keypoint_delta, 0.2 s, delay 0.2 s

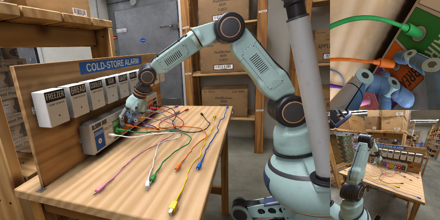R -187 300 928, -43 88 20, -81 -48 35, 33, tips 0 27 99, 20 11 147, -20 11 147. Base. Camera 371, -2 26 97, 100 8 0

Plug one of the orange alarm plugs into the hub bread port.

R532515492469487506480482496t500501500i500499499m500500500 B500500500
